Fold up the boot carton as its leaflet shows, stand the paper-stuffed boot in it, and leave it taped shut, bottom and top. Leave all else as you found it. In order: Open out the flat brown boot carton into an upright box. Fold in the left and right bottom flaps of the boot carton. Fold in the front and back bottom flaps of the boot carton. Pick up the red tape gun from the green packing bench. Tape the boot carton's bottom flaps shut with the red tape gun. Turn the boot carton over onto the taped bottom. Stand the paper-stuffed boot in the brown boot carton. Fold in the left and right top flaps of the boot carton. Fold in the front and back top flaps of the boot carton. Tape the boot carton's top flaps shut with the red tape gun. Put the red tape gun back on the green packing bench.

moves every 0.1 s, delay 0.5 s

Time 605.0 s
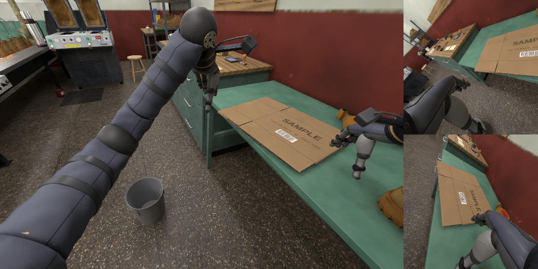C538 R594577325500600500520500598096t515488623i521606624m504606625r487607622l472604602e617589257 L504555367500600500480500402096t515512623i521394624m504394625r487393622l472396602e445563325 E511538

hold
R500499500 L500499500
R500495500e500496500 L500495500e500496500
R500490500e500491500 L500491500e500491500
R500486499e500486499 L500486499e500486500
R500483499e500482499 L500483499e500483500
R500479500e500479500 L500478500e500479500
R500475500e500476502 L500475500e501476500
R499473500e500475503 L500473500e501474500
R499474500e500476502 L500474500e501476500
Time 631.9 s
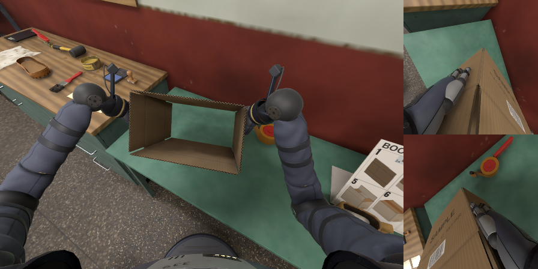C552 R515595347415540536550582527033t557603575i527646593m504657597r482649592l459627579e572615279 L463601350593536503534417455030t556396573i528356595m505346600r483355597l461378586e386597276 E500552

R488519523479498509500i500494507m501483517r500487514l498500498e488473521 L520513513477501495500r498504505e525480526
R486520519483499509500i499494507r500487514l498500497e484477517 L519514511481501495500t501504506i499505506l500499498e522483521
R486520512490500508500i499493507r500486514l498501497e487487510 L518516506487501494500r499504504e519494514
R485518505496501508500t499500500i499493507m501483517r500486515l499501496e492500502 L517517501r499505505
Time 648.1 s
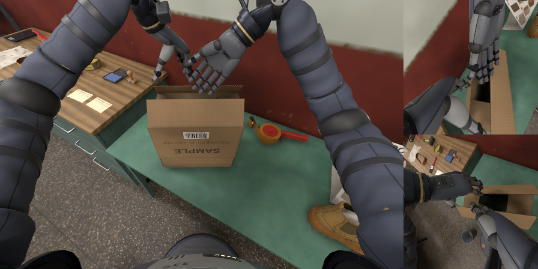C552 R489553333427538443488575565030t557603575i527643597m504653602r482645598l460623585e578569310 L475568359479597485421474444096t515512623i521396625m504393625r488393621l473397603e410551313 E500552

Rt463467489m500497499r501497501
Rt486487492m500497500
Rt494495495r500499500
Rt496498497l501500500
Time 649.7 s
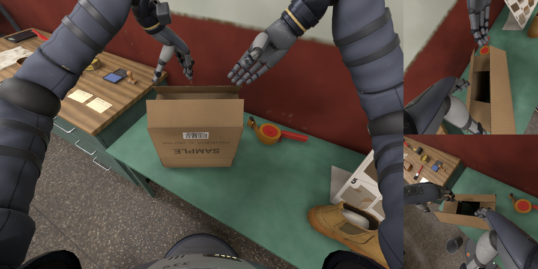C552 R519553339431556454503566575096t515471612i521623612m504624613r488624610l471620589e598561302 L475568359479597485421474444096t515512623i521394624m504393625r488393621l473397603e409552313 E500552

R532536517506504488500t500499499l500500501
R531538518506504488500
R530539518506504488500
R529541518506504488500
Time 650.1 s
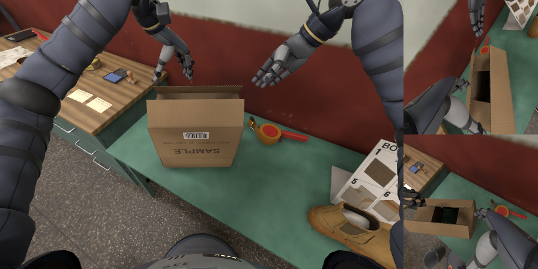C552 R537565346440570463518557580096t515472614i521622614m504623615r488624610l471620589e607560295 L475568359479597485421474444096t515512623i521394624m504393625r488393621l473397603e410552312 E500552

R528541518506504488500
R526542518505504488500
R525543519505504488500
R523544519506504488500
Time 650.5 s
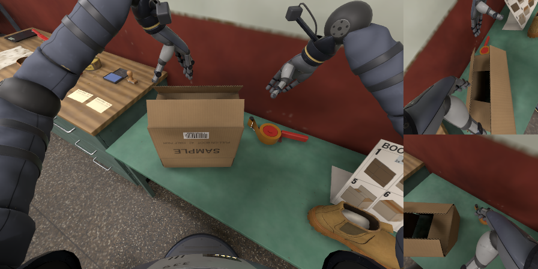C552 R552581354451583473531546583096t515470612i521623613m504624614r488624610l471619590e613564289 L475568359479597485421474444096t515512623i521394624m504393625r488393621l473397603e410552312 E500552

R522543518506504489500
R521542517505505489500
R520543517505505489500
R520547519506504489500
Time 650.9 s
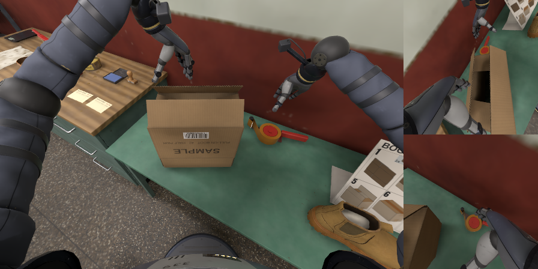C552 R565599362465592482543533584096t515470612i521623613m504624614r488624610l471619590e614568285 L475568359479597485421474444096t515512623i521394624m504393625r488393621l473397603e410552313 E500552

R520550520506504488500
R520549520506505488500
R516542517505505490500
R508524509
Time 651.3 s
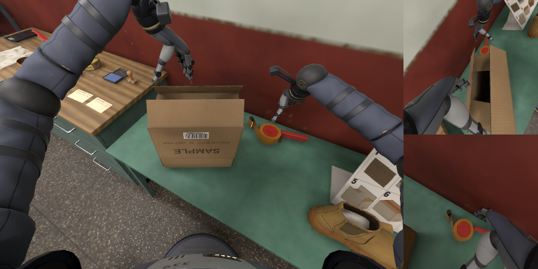C552 R575618370481598490552519583096t515470612i521623613m504624614r488624610l471619590e613573284 L475568359479597485421474444096t515512623i521394624m504393625r488393621l473397603e410552312 E500552

R502507503502501498500
hold
hold
hold
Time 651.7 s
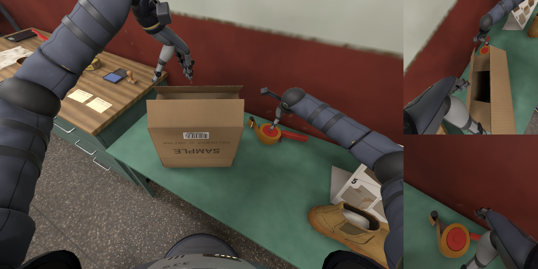C552 R585639379497600498559503580096t515470612i521623613m504624614r488624610l471619590e608581286 L475568359479597485421474444096t515512623i521394624m504393625r488393621l473397603e410552312 E500552

hold
R498500501
hold
hold
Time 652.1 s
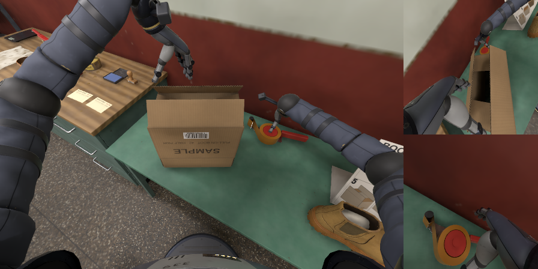C552 R586642380501600500561500580096t515470612i521623613m504624614r488624610l471619590e605583287 L475568359479597485421474444096t515512623i521394624m504393625r488393621l473397603e410552313 E500552

hold
R499516501
R497532502500499500500e491509502
R497538501
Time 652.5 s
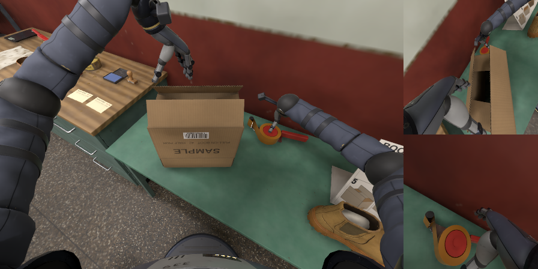C552 R586642380500600500561500580096t515470612i521623613m504624614r488624610l471619590e605583287 L475568359479597485421474444096t515512623i521394624m504393625r488393621l473397603e410552312 E500552

R498532501
R499527500
R499523500
R500522499
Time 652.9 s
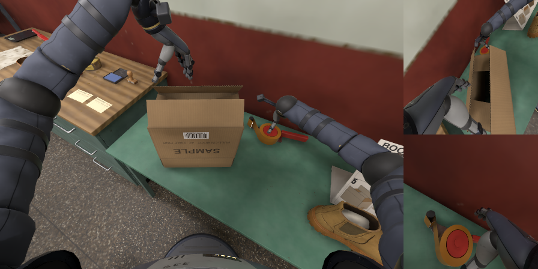C552 R585647381500600500560500580096t515470612i521623613m504624614r488624610l471619590e604584288 L475568359479597485421474444096t515512623i521394624m504393625r488393621l473397603e410552313 E500552

R500520500
R501512500
Rt500501501
hold
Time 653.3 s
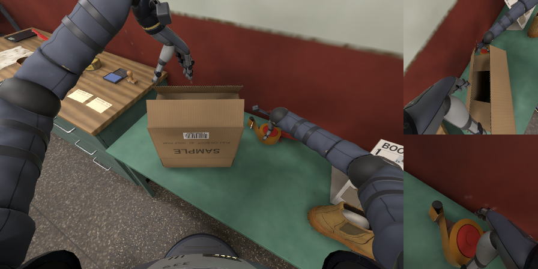C552 R585660381500600500560500580096t515470612i521623613m504624614r488624610l471619590e600589289 L475568359479597485421474444096t515512623i521394624m504393625r488393621l473397603e410552312 E500552

Rt500502501
R500501500t500499500i500497503m500496503r500497503l501495504
Ri500489508m500488508r500489508l501488510
Ri500488508m500488508r500489508l500488509
